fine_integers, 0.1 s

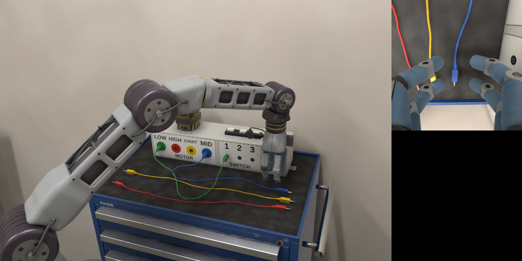R 829 -454 64, -1 1 -100, 100 2 -1, 35, tips 19 -25 147, 18 26 146, -18 26 147, -18 -26 147. Camera -199 -690 737, 81 39 -44, 40 -91 -6
82917,-45413,6426,-21866,-22384,-64,3499,1876,-2507,14652,1842,2592,14632,-1842,2572,14661,-1842,-2556,14672

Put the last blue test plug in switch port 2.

82825,-46082,5826,-21974,-22301,69,3541,1880,-2517,14650,1842,2641,14674,-1842,2590,14652,-1842,-2525,14666
